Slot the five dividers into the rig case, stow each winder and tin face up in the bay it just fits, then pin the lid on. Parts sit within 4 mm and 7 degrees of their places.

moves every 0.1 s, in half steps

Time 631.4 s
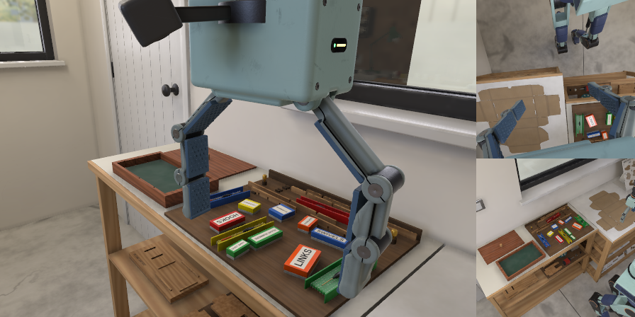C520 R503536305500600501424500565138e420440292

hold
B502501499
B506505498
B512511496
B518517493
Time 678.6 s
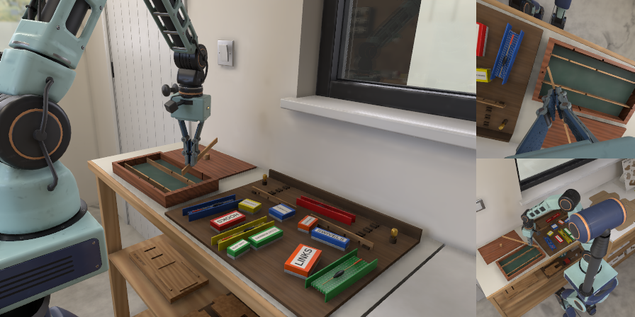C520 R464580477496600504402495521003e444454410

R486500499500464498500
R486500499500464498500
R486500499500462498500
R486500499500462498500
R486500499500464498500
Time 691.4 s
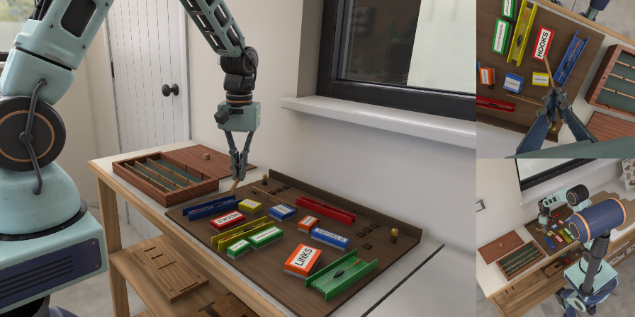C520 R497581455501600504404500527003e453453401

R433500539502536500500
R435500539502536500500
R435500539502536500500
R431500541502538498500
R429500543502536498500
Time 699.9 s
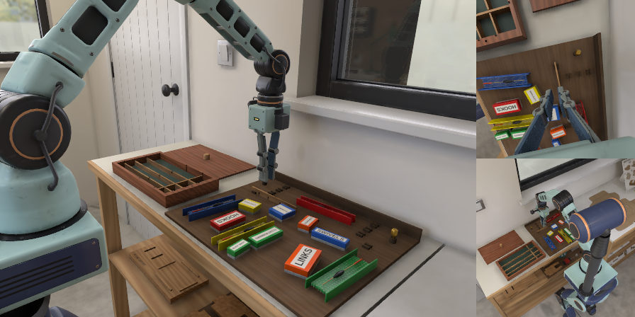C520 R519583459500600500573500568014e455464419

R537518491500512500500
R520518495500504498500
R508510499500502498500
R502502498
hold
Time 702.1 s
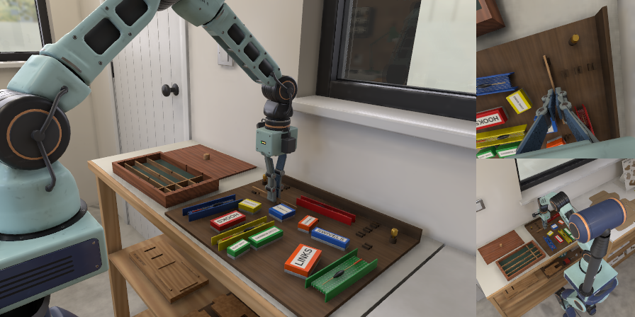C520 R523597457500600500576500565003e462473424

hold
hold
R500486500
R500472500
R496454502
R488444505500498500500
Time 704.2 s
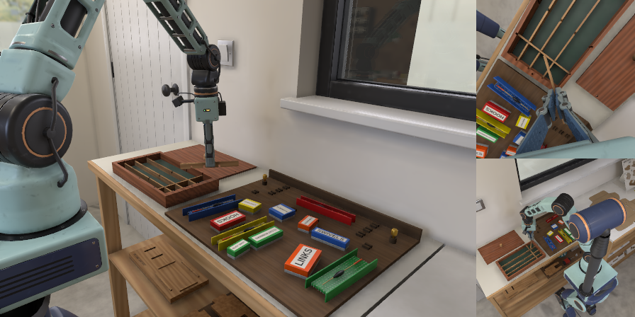C520 R477581479504600501488500599003e438457419

R446500526500462498500
R446500526500462500500
R446500524500462500500
R444500524502464500500
R442500528502462498500
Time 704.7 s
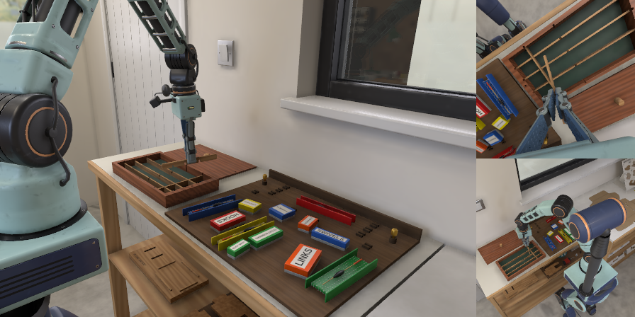C520 R462581486505600503454499589003e434456419

R440502530502464498500
R436504531500466500500
R438510530500474500500
R446514524500482500500
R465518516
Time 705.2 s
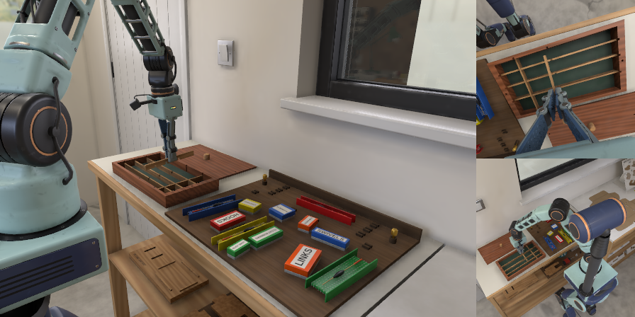C520 R446583493505600504434500575003e430458422

R481520509502498500500
R494514504
hold
hold
hold
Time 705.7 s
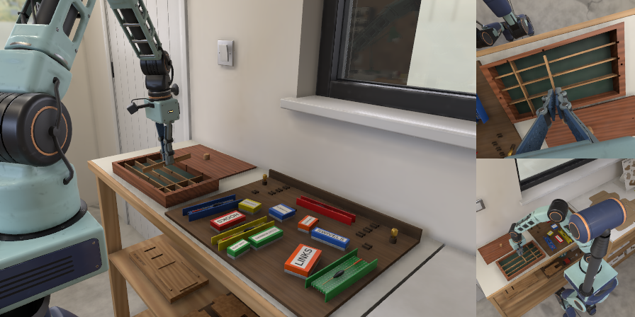C520 R444586494505600505434499575003e429459424

R491504491500498498500
R483508485502498496500
R485508489504500494500
hold
R498504498502500498500
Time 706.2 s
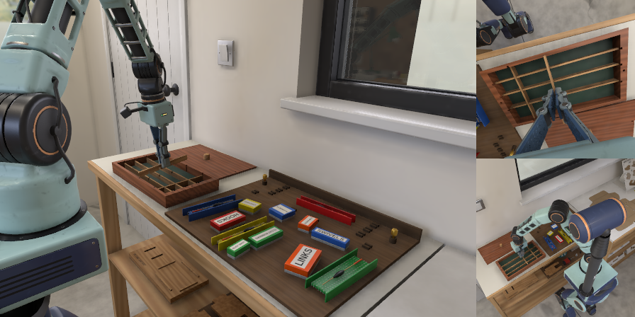C520 R442587492508599507433500574003e426457423

R500504500502500498500
R500502500
R500504500500498500500
R502504498
R502504498500498498500
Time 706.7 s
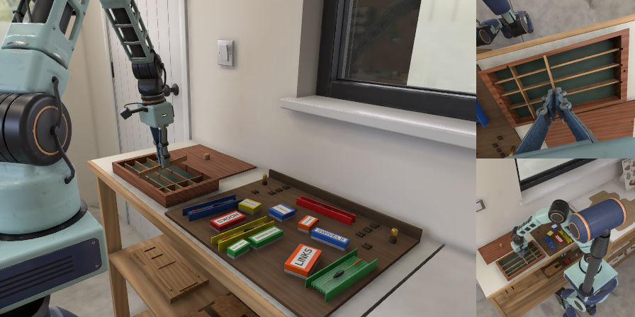C520 R442587491508599508433499574003e426457423

R502506498500496498500
hold
R502508498500498500500
R500508498498500502500
R500510500496502504500
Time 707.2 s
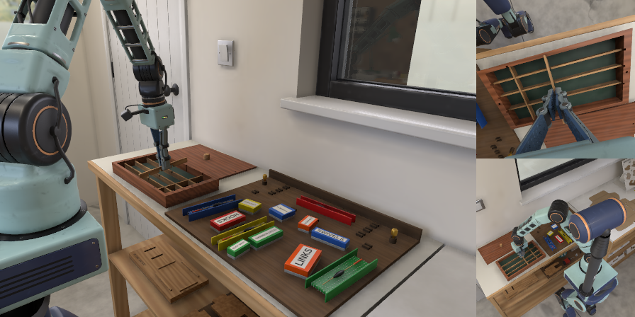C520 R442589491507600507432500574003e427458423

R500512500494502506500
R500510502494500506500
R500508502496500506500
R500504502498500504500
R500506502498498504500
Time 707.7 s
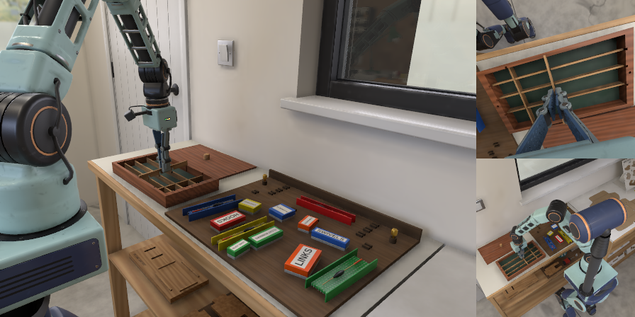C520 R442591491503600503433500574003e429460426

hold
R498506502498498504500
R498506504498496504500
R498506504
R498502504498498500500
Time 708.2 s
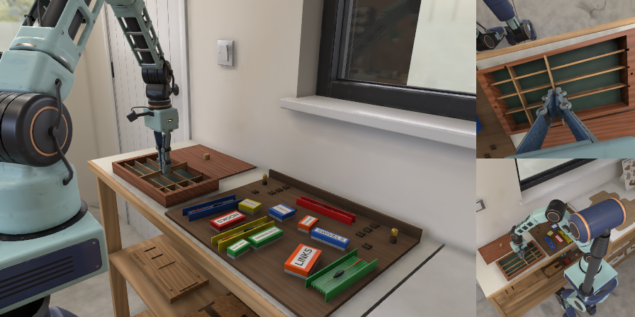C520 R442592492501600502432499573003e431461427

R496502502498496500500
R498504502500498502500
R498504502500500504500
R500502502
R500500500500500500500
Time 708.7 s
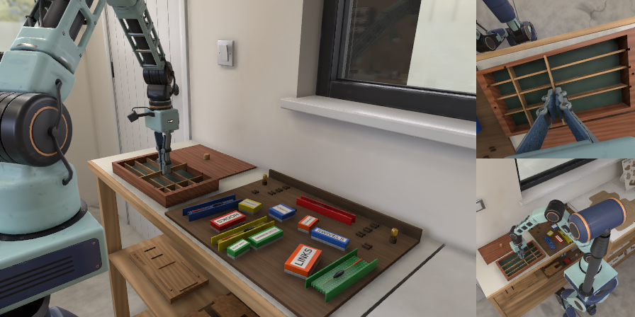C520 R442593492500600500432500573003e432462428

hold
hold
R500504502
R500510502498500502500
R500514500
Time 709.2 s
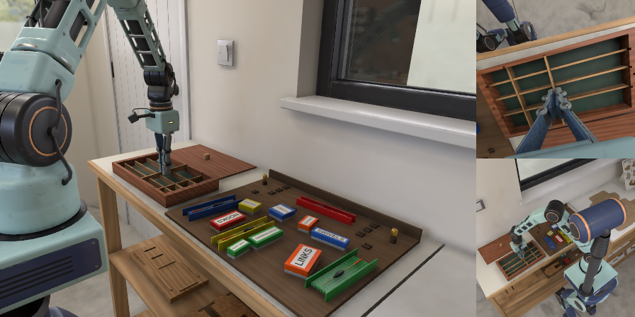C520 R442594492499600500432500573003e432463429

R500512500
R500508500
hold
R500500500500500500500
R500500500
hold
R500504500
R500508500500500500510
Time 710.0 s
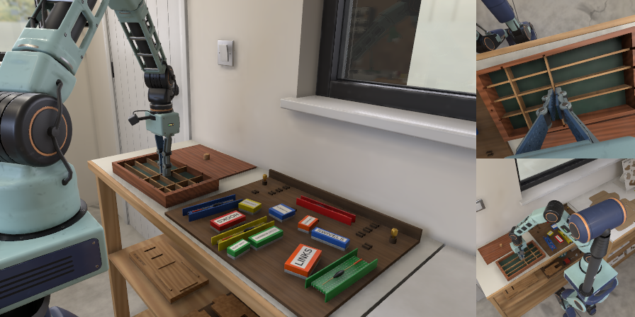C520 R442595492499600500432500573003e432464430

R500506500500500500508
R500500500
R500486500
R500472500
R502458498
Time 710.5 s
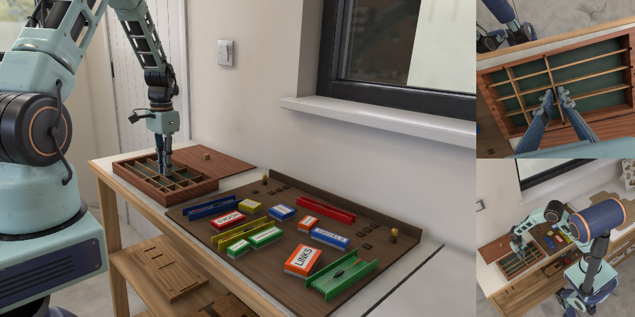C520 R442593492499600500432500573014e432463428

R508448495
R532452478
R557466460
R576480447500498500500
R584492444500496500505
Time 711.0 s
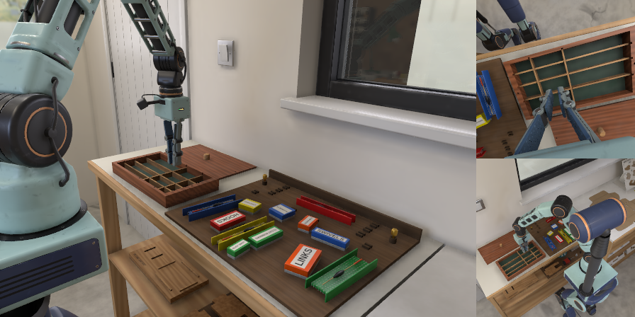C520 R451583486499600500432499573014e435456419

R586498442498496500500
R587500440498494500509
R587500440500494500500
R587500440500494498506
R587500440498494498500
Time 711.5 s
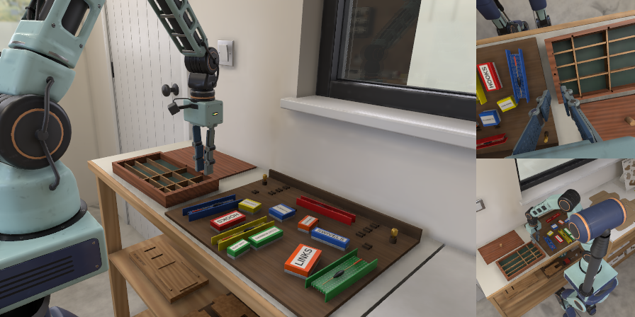C520 R477582468499600501428499569030e444454410

R586500442498494500506
R586500442498494500500
R589500440500494500505
R587500440500496498500
R585500440500496498500
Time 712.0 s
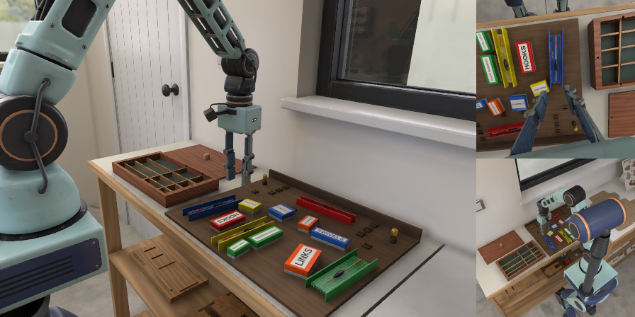C520 R500582452499600500424499565040e454455404

R584500442498494500500
R586500442498494500500
R589500440500494498500
R587500440500494498500
R580502444
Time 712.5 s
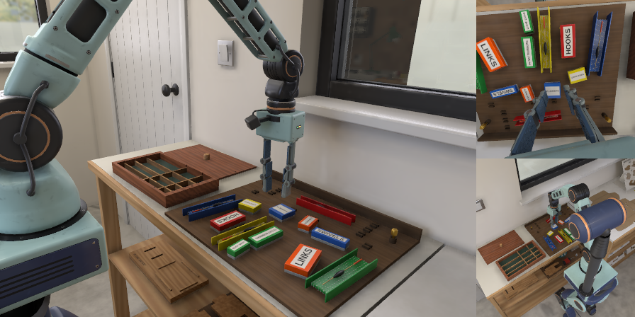C520 R524582436500600500421500561040e465458398

R572504451500498500500
R559506458
R549508465
R532512478498500498500
R519512487
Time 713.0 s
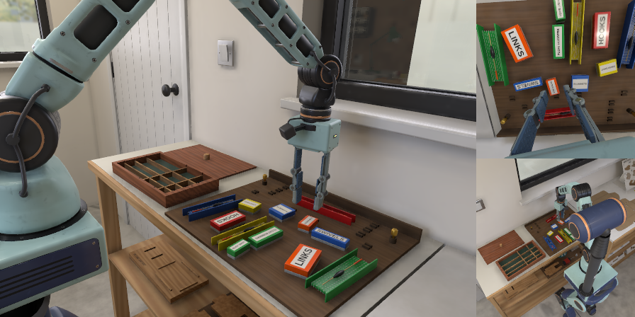C520 R539584425499600500420499560040e474463394

R508508495
hold
hold
hold
R500510502
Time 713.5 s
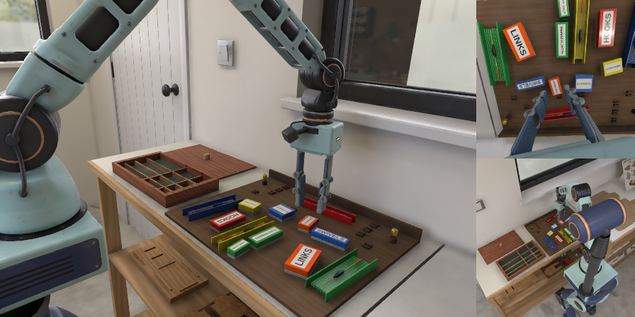C520 R540585424500600500420500560040e474464395

R500522502
R500532502500498500500
R500536500
R500530500
R500520500
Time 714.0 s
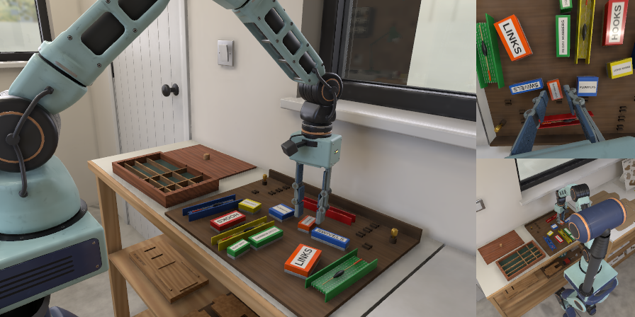C520 R540593425500600500420500559040e477467396

R500510500
R500504500
hold
R500500500500500500478
hold
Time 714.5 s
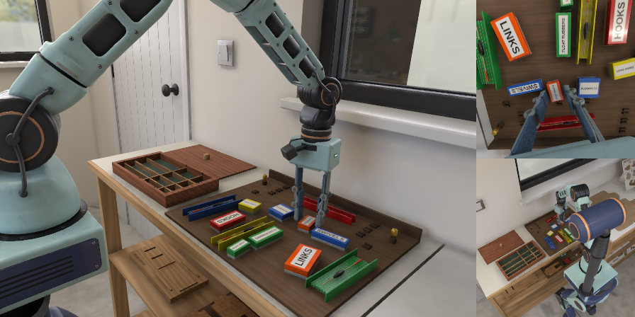C520 R540594425500600500420500559038e478468396

hold
hold
hold
hold
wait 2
R500486500
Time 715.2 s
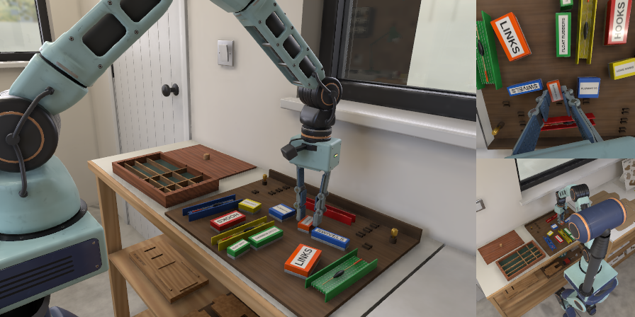C520 R540594425500600500420500559028e478468396

R500470500
R496454502
R486446505
R461444517500492500500
R436452529500482500500
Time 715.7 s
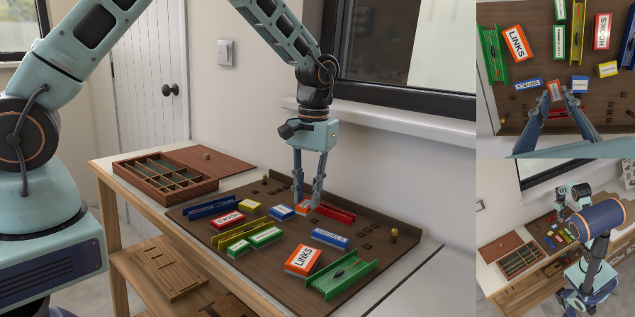C520 R536582426500600500418500557028e471461394

R425470537500474502500
R423488537500466502500
R425498535500462502500
R429500533500462502500
R431500533500462502500
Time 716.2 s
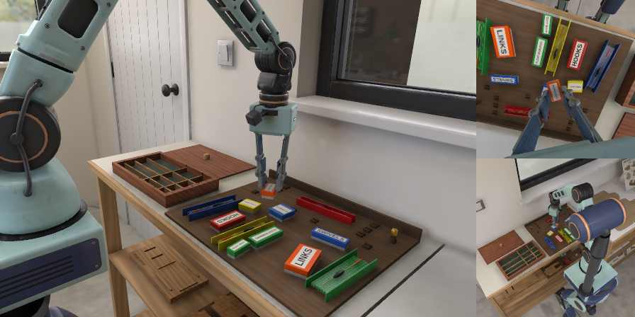C520 R515578436500600500404500530028e460454394

R432500531500462502500
R431500533500462500500
R431500533500462500500
R431500533500462502500
R432500531500464502500
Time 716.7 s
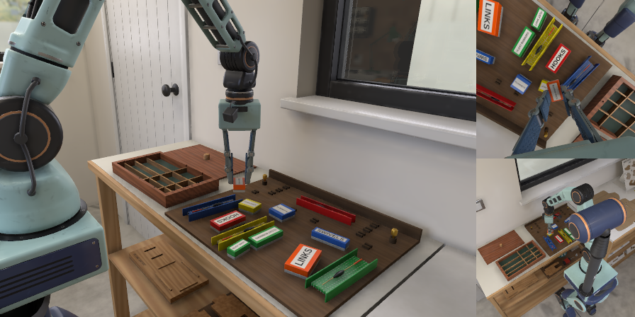C520 R497578445500600500400500494028e453450395

R431500533500464502500
R431500533500462502500
R431500533500462502500
R431500533500462500500
R430500531500462500500
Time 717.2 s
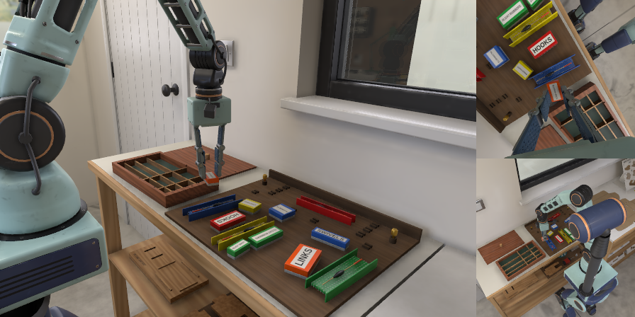C520 R480578453500600500407500463028e447449396

R430502531500464502500
R425502535502466502500
R425506537500468502500
R434512531500478500500
R446518526502488500500
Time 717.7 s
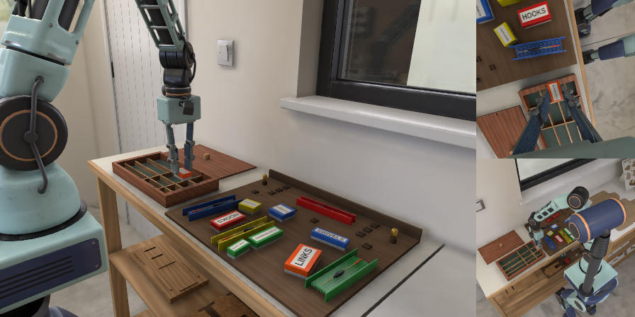C520 R459579463500600500425499434028e444449401

R465522517502494500500
R483520509
R496514502500500502500
R498504500
hold
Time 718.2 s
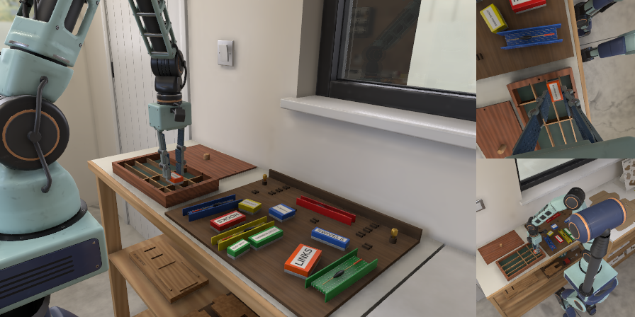C520 R454584465499600500426499432028e444451404

hold
R502504500500500498500
R502510502
R500512502
R500510500
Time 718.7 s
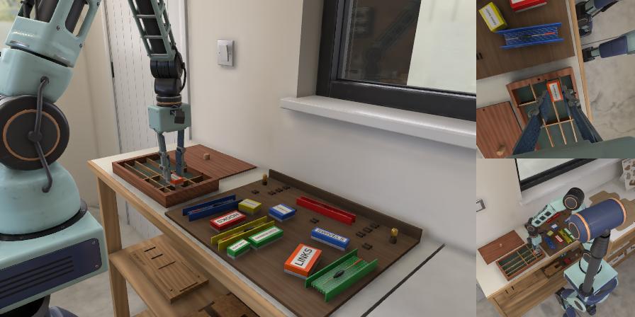C520 R454585466500600500426500432028e444451405

R500510500
R500512500
R500514500
R500516500
R500520500
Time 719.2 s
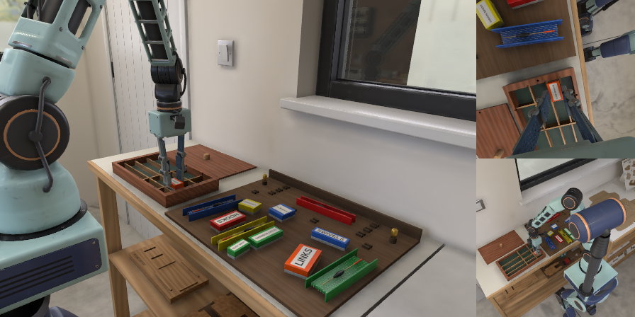C520 R453589465500600500426500432028e445453408

R500522500
R500514500
hold
hold
R500500500500500500510
